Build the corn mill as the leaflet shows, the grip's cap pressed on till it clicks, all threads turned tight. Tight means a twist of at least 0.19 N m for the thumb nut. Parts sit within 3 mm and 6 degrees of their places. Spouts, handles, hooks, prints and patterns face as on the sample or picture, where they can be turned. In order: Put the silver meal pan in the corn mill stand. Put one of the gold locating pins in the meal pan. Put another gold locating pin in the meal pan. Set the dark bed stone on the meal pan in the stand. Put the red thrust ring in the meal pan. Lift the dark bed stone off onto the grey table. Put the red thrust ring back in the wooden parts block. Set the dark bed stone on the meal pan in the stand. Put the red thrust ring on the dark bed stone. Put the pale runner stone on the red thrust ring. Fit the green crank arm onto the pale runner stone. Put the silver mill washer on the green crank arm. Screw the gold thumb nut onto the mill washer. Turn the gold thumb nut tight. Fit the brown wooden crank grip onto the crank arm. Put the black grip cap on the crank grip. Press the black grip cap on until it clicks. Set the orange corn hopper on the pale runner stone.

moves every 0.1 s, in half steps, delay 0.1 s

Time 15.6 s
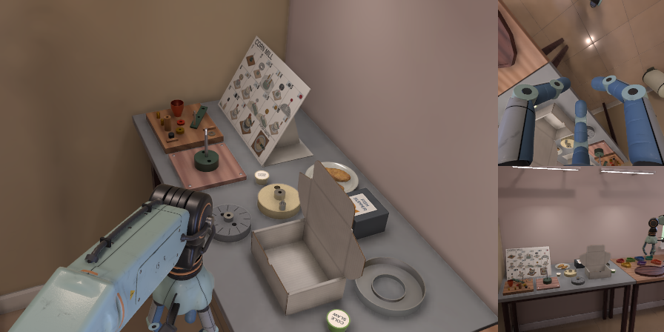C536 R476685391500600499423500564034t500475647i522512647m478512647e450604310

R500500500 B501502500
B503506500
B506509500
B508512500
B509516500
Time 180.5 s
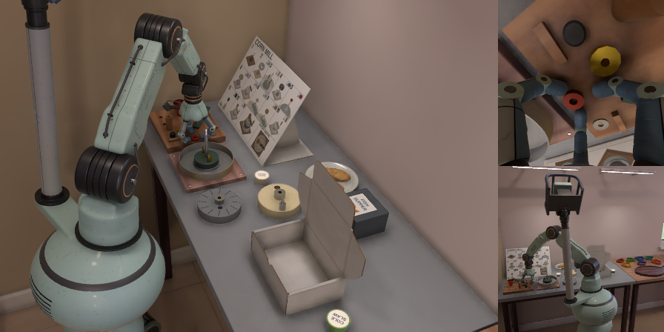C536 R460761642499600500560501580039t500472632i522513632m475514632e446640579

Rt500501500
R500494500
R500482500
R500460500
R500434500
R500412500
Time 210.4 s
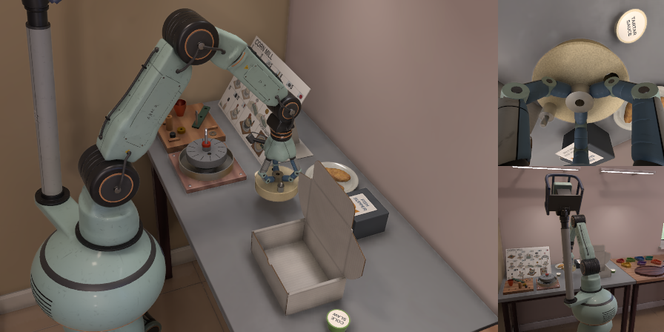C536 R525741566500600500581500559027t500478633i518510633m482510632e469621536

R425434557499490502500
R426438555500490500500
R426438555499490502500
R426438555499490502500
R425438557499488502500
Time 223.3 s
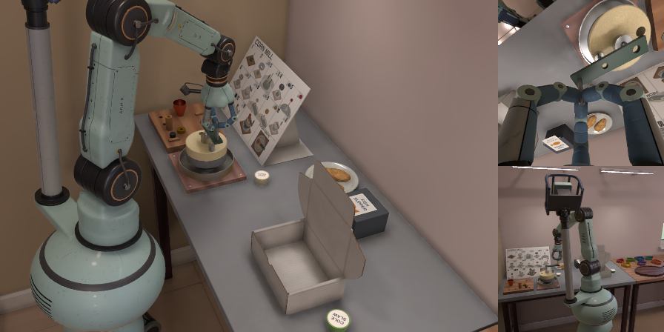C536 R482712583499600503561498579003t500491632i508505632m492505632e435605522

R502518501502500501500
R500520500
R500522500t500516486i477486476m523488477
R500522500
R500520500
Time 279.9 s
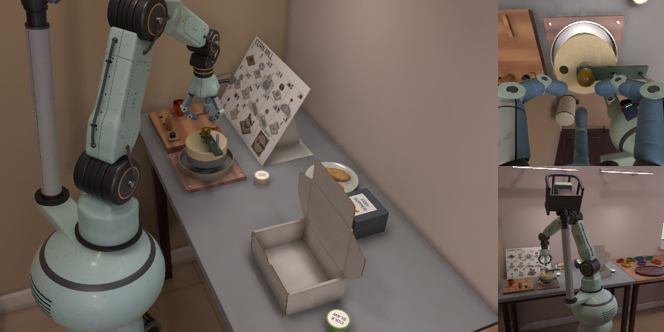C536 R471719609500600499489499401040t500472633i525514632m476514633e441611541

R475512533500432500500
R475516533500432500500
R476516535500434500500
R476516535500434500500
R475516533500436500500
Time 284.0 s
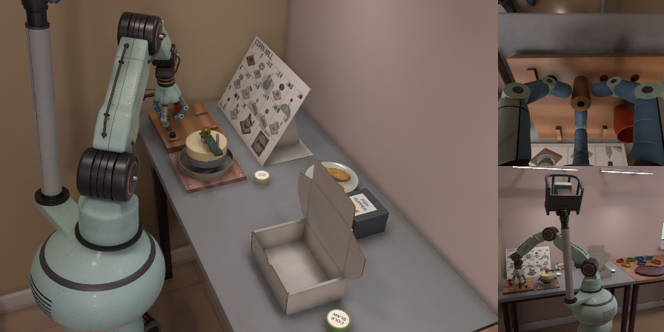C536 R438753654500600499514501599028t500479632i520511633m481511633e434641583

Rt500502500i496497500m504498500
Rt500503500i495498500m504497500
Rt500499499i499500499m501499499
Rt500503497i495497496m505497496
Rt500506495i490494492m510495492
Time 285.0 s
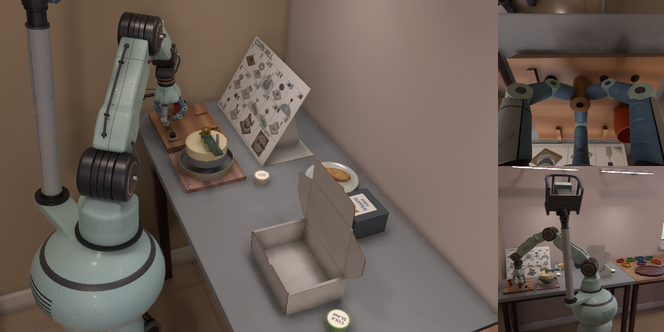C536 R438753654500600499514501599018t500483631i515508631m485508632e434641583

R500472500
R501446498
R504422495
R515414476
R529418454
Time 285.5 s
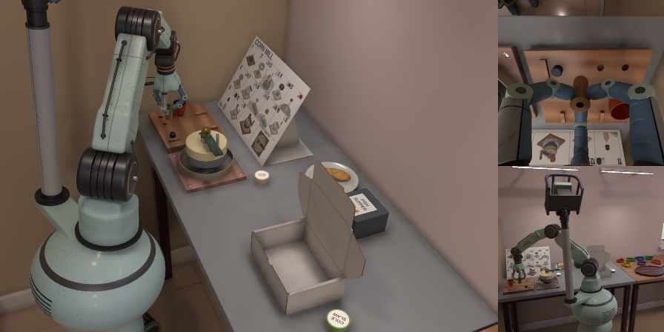C536 R439739653500600500514500599018t500483631i515508631m485508632e434636579

R540432432
R546446422
R550456419
R551458417
R551460415
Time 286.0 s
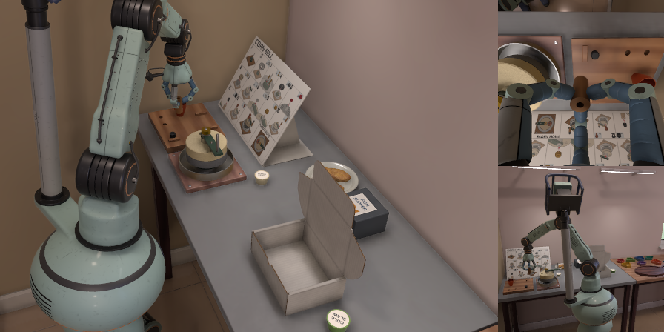C536 R451723634500600500514500599018t500483631i515508631m485508632e437620560

R554460414
R553460416
R553458416
R551460415
R551460415
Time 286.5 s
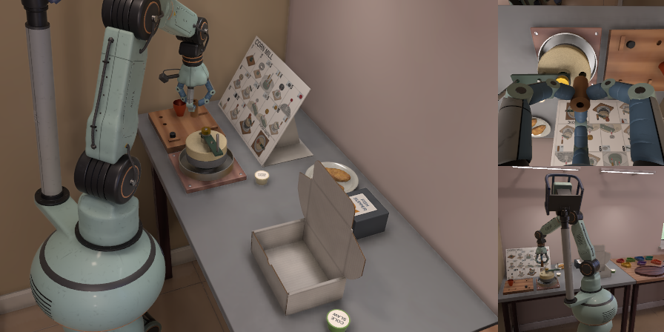C536 R465712610500600500514500599018t500483631i515508631m485508632e438610540

R551460415
R553460418
R550462424
R543466431
R532474451
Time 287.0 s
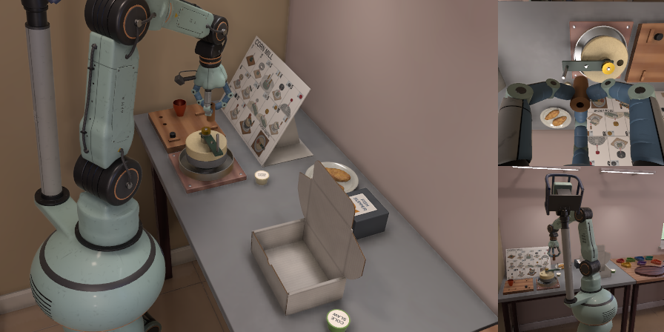C536 R478701588499600500514500599018t500483632i515508631m485508632e434605523

R519486471
R510494487
hold
R500500500498500499500
hold
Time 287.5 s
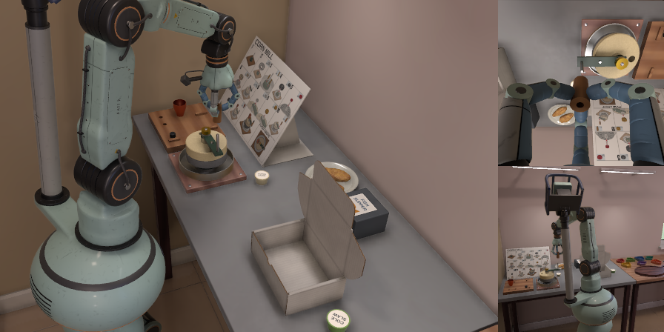C536 R482698583500600500514500599018t500483631i515508631m485508632e432604519

R500502500
R501512503i490493493m511493492
R501524503499500497500
R500538504
R500544504
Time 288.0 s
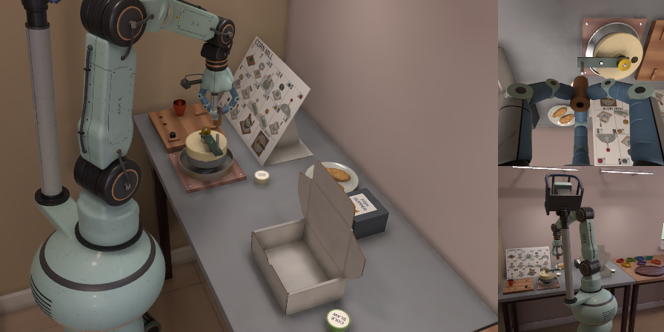C536 R482703583501600499514501599018t500482632i515508631m486508632e433605521

R500540504498500499500
R501532503
R500526500
R500526500
R500538500
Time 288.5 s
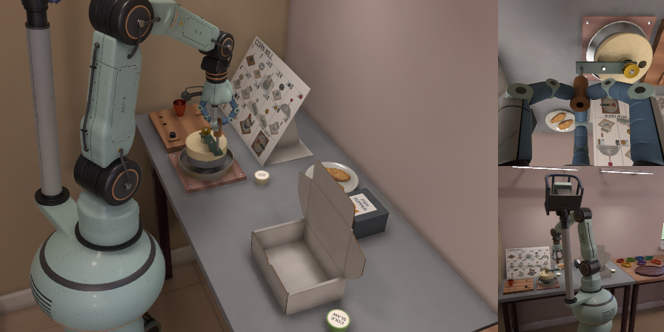C536 R482712583501600498514502599018t500482632i515508631m486508632e436606525

R500550500
R500550500
R500546500
R500534500501500498500
R500520500
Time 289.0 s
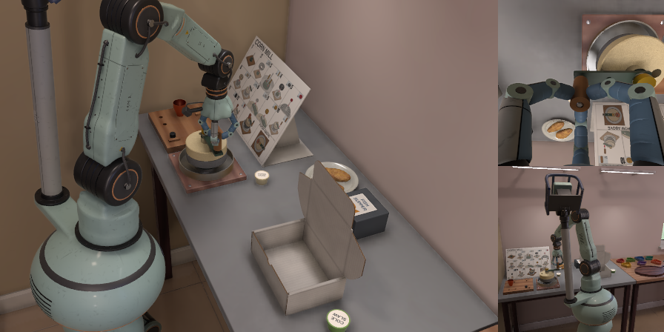C536 R482724583501600498514502599018t500482632i515508631m486508632e440607530

R500508500
R500504500
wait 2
Rt500504498i495497498m506496497
Rt500501500i499500500m501500500
Rt500498500i502501500m498501500
Rt500496500i504502500m496502500
Rt500494500i505503500m494503500
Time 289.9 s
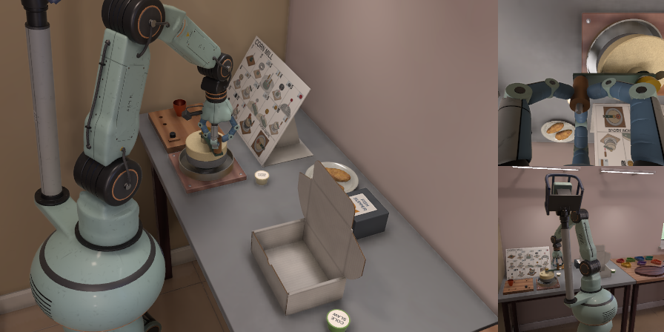C536 R482726584502600498514502599021t500481632i516508632m484509632e441608531

Rt500495500i505503500
Rt500497501i503503501
hold
R500494500
R500482500
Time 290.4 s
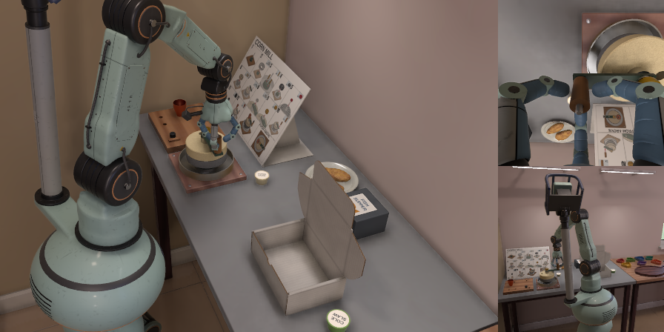C536 R482726584502600498514502599033t500475633i521512632m479512632e441608531

R500462500m500500501
R500440500
R490436513500504500500
R475448539500512500500
R461478561499518502500
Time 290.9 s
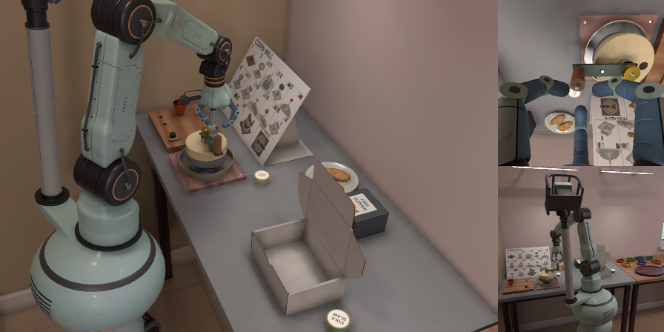C536 R481713586502600498516501599033t500475633i521512632m479512633e437606526

R451514573501520503500
R449536578502522501500
R449544578502524501500
R448546576502524501500
R448548576504522502500
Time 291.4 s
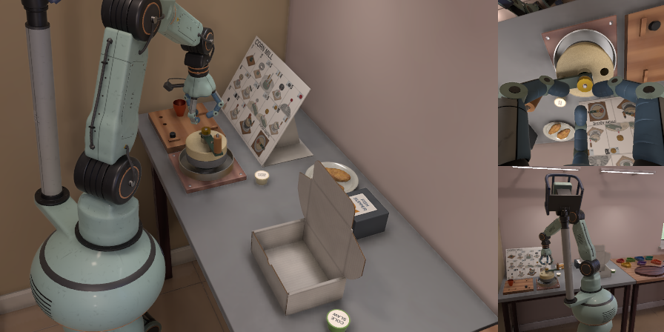C536 R467718606502600497536502593033t500475633i521512632m479512633e439609537

R450548576504522502500
R450548576503524503500
R450546576501524503500
R448546576502522501500
R448548576504522502500
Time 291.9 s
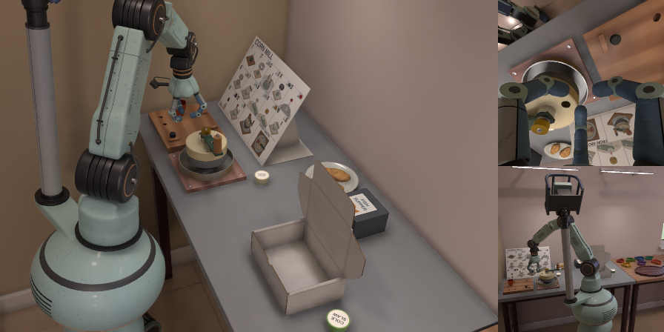C536 R453731627500600498556502583033t500475633i521512632m479512633e439618556

R451550573504522502500
R460558563502518501500
R472566545502512501500
R485560526502508501500
R494542508
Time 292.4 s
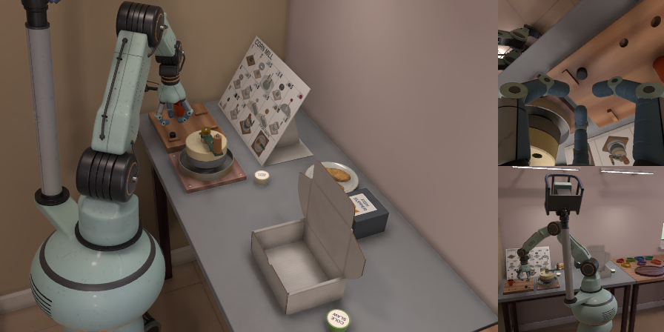C536 R442747643500600498569501573033t500475633i521512632m479512633e436631573

R499524502
hold
hold
R500500500
hold
R500508500
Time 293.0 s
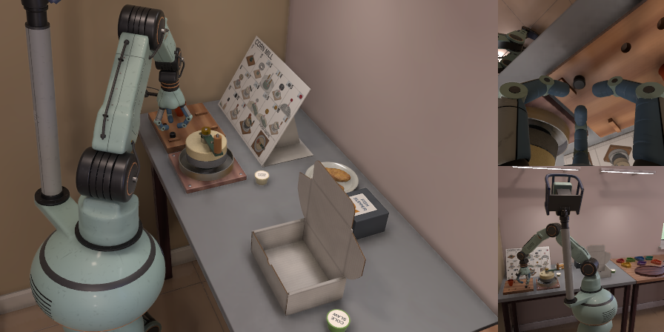C536 R442751644500600499569501572033t500475633i521512632m479512633e436634576

R500520500
R501530498
R500536500
R500534500
R500528500
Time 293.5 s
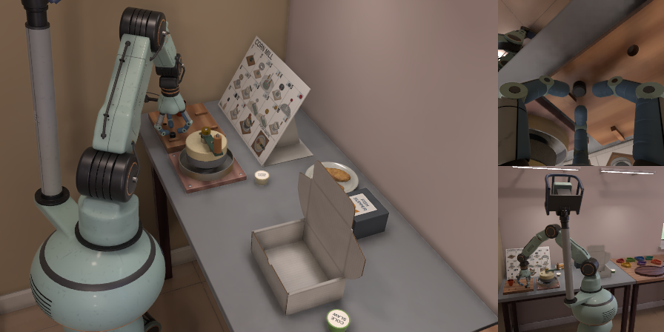C536 R442757643500600499569501572033t500475633i521512632m479512633e437637579

R500516500
hold
hold
hold
R500502500t500505500i496498500m505497500
hold
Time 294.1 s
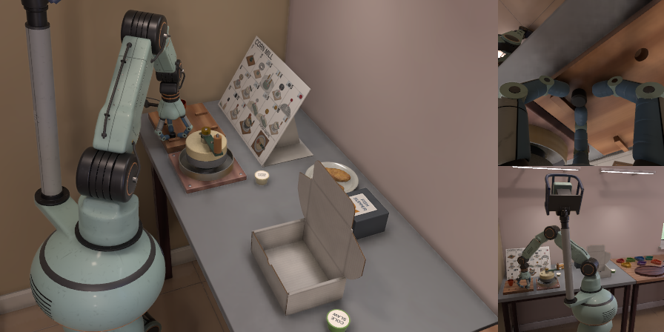C536 R442761643500600499569501572033t500475633i521512632m479512633e437639581

R500500500t500505500i496498500m505497500
Rt500504500i496497500m505497500
Rt500503500i496497500m505497500
Rt500503500i496497500m505497500
Rt500504500i495498500m502499500
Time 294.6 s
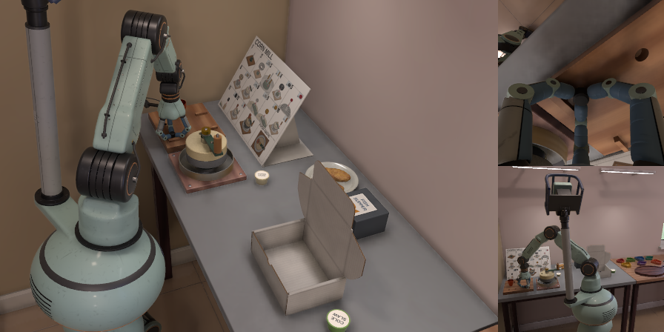C536 R442761643500600499569501572018t500482633i515508633m487508633e437639581

Rt500501498i497499497m503498497
Rt500504497i494497495m506496495
Rt500506495i491495493m510494492
Ri492495495m509495494
Rt500505497m508496495
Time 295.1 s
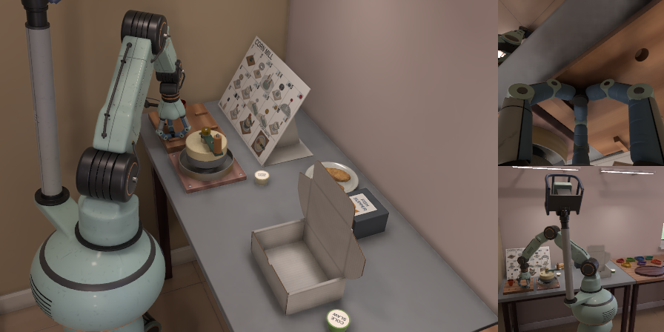C536 R442761643500600499569501572014t500484632i514508631m488507632e437639581

hold
hold
R500486500i493496496
R500470500
R500444500
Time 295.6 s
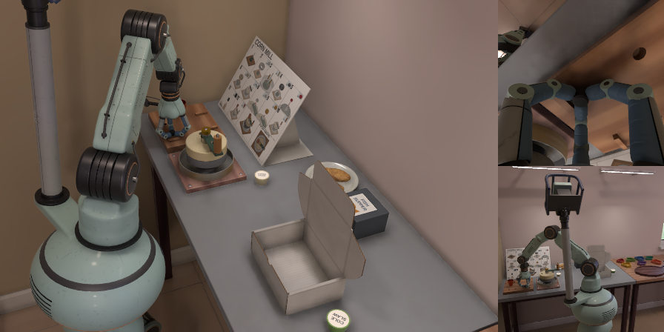C536 R442759643500600499569501572014t500484632i513507631m488507632e437638580

R502418496
R509406484500498500500
R520406467500494500500
R536420446500488500500
R547436431500486500500
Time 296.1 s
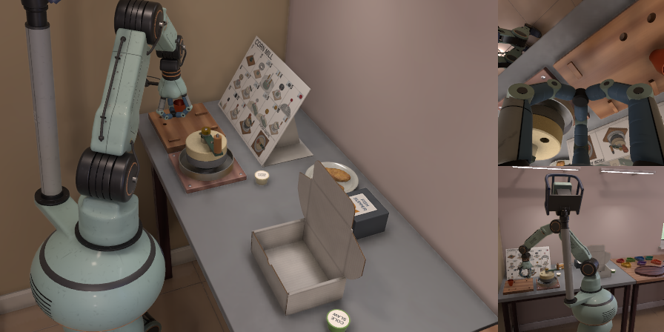C536 R445737638500600500567500575014t500484632i514507632m488507632e436627569

R553450423498484499500
R558458416498482499500
R559462414498480499500
R556462415498482499500
R559462414498482499500
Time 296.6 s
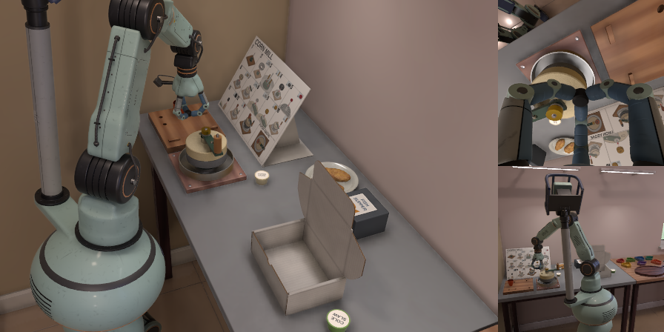C536 R460724616500600500553500585014t500484632i514507632m488507632e439614549

R559462414498482499500
R559462414498480499500
R558462416498482499500
R554464419496484498500m507495495
R548470429496484498500
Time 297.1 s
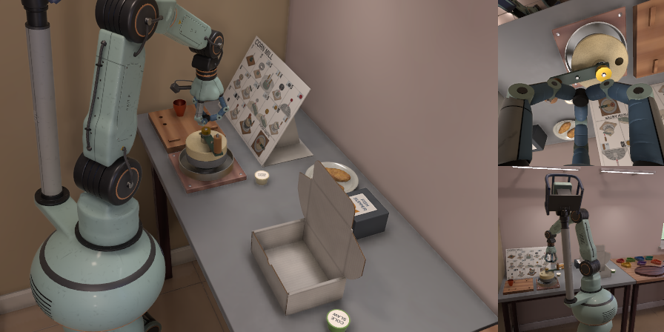C536 R477712591500600500537500593014t500484632i514507632m488507632e437606527

R537478450498488499500
R523486471498494499500
R511494485
hold
hold
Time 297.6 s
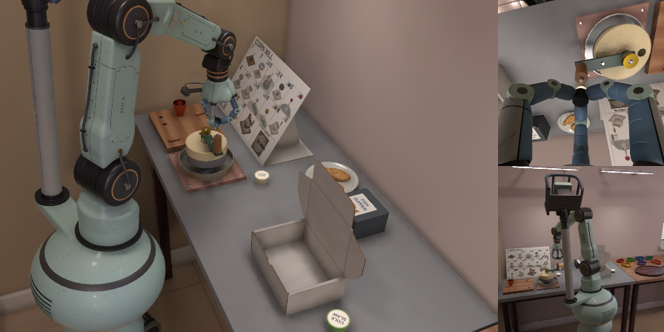C536 R482709583500600499531501595014t500484632i513507631m488507632e435605523

hold
R501512503501500498500
R501524503502500496500
R499534502500500496500
R501540503501498494500
R502534501
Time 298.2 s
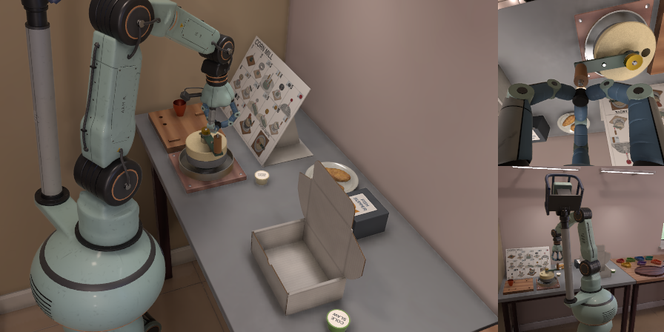C536 R483713584502600500531500595014t500484632i513507631m488507632e436606525

R500524500
R500518500
R500514500
R500508500
hold
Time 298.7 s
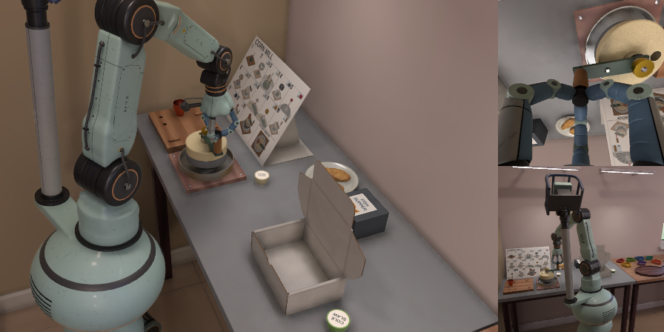C536 R483720584504600500530499595014t500484632i513507631m488506632e438606527

hold
Rt500502499i497498498m504497498
Rt500500501i499500500m501500500
Rt500498500i502501500m498501500
Rt500496500i503502500m497502500
Rt500493500i506503500m493504500
Rt500493501i505503501m493505501
Rt500497501m495503501
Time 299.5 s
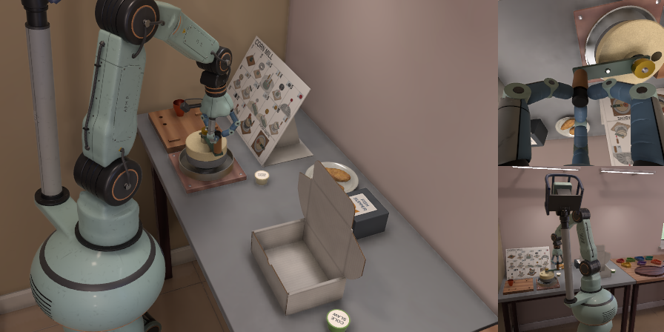C536 R483720584504600500530499595023t500479632i517509632m485508632e438606527

hold
R500494500t500501500
R500484500501500503500
R498476499499500506500
R498474499499500506500
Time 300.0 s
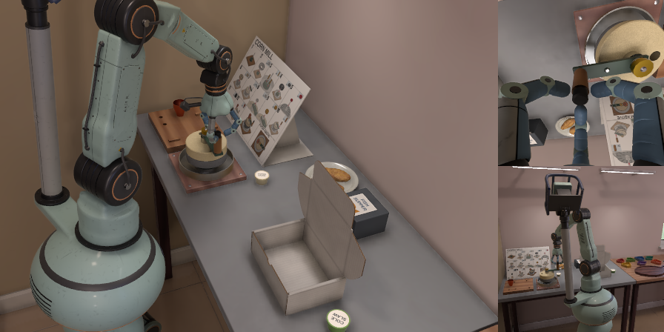C536 R483719584503600500530499595031t500476633i520511632m480511633e438606527

R498480499
R498490499499500502500
R500498500
hold
hold
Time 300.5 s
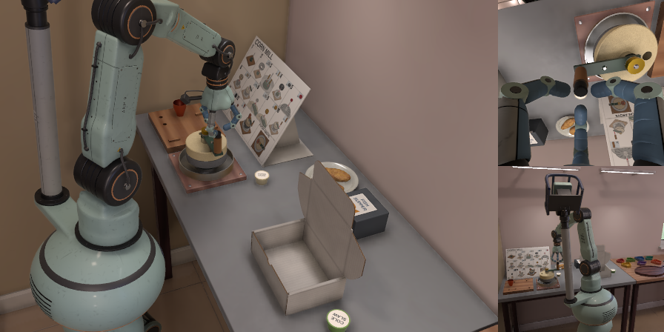C536 R482715583500600500530500595031t500476633i520511632m480511633e437606525

Rt500505500i496498500m505498500
hold
Rt500505500i496498500m505497500
Rt500504500i496498500m504497500
Rt500503500i496498500m504497500
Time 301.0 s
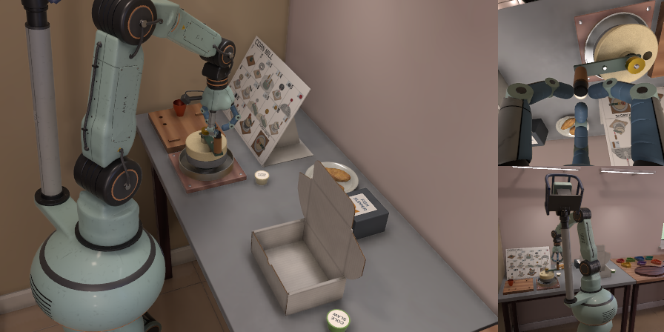C536 R482715583500600500530500595019t500482633i516509633m485508633e437606525

Rt500504500i496498500m505497500
Rt500504500i496497500m505497500
Rt500504500i496497500m505497500
Rt500504500i496497500m505497500
Rt500505500i495498500m505497500
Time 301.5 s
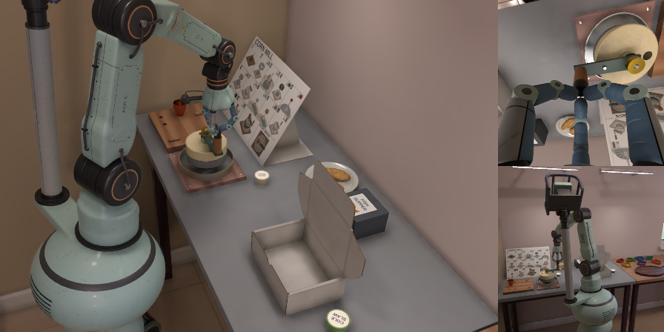C536 R482715583500600500530500595005t500488633i510505633m492504633e437606525

Rt500505500i495498500m504498500
Rt500505500i495498500
R501504498500502500500t500501499i498499499m503499498
R501510498t500503498i496498497m506497496
R501516498i495497496
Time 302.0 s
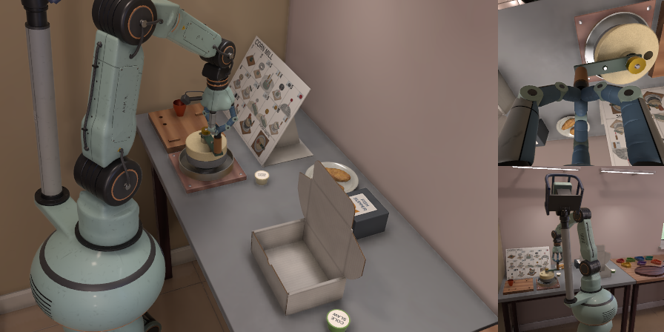C536 R482715583500600500531500595000t500492633i507504634m494504634e437606526

R500516500
R500522500t500506496i491496494m509495494
R499526497t500513491i482491486m518490485
R498526499t500518485i476487476m524486475
R498524499t500518486m525486475
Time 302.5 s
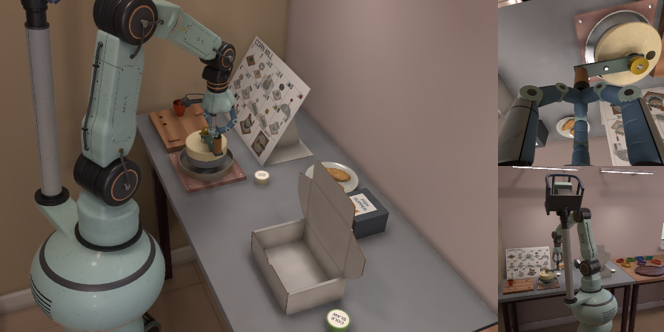C536 R483717583501600501531499595000t500494631i506503631m495503631e438606526

hold
Ri477487477
hold
R498518499t500515488i480488480m522488479
R498508499t500503496i492496492m508495492
R498500499t500489501i508505500m491505500
R498490499t500483504i515509502m485509502
R500486500t500485504
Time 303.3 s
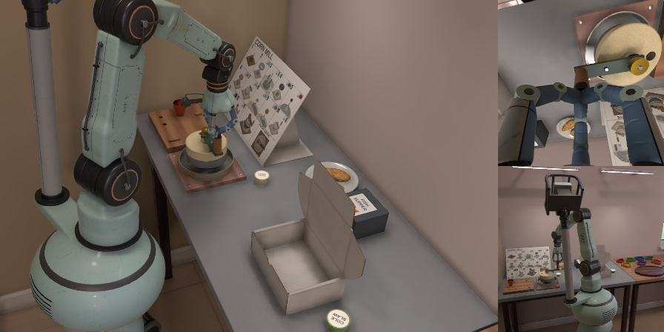C536 R482717583500600500531500595005t500488630i508505630m492504630e437606526

R500490500t500492501
hold
hold
hold
R500488500t500491501i509505501m491505501
R499472502t500487505i511507505m488507505
